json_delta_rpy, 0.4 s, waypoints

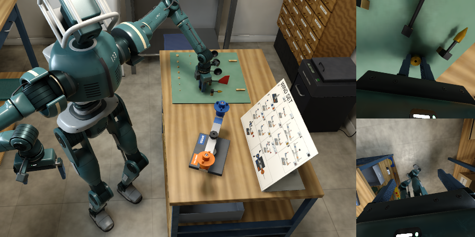R 258 -386 265, 0 -1 -100, -62 -78 1, 110. L 223 545 24, 2 1 -100, 87 -50 1, 25. Base. Camera 931 -548 1182, -42 53 -74, 76 65 4

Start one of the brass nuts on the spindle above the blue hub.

{"right": {"position": {"x": -0.1, "y": 0.0, "z": -0.2}}, "left": {"position": {"x": 29.4, "y": -22.2, "z": 65.8}, "rotation": {"roll": -0.1, "pitch": 0.1, "yaw": 7.1}, "grip": 0.00}, "base": {"forward": -0.1, "left": 0.1, "turn_left": 0.0}}
